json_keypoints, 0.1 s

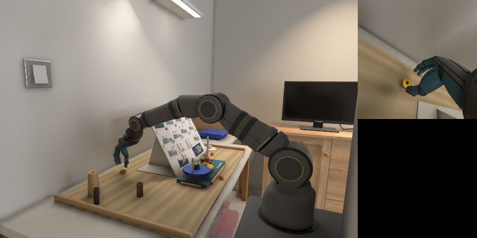R 690 -79 55, 1 0 -100, 95 -32 1, 41, tips 13 13 105, 20 66 105, 5 66 105. Base. Camera 79 676 391, 42 -90 -15, -91 -42 1
{"arm": {"points": [689.5, -79.2, 174.5, 661.7, -69.4, 54.3, 719.0, -89.0, 54.7], "thumb": [12.9, 12.9, 104.5], "index": [19.8, 66.3, 105.0], "middle": [5.3, 66.0, 105.1]}, "base": [0.0, 0.0, 0.000]}

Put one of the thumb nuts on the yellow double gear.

{"arm": {"points": [688.9, -79.4, 169.1, 661.2, -69.8, 48.9, 718.3, -89.3, 49.3], "thumb": [13.1, 13.2, 104.5], "index": [19.6, 66.5, 104.9], "middle": [5.3, 65.8, 105.1]}}
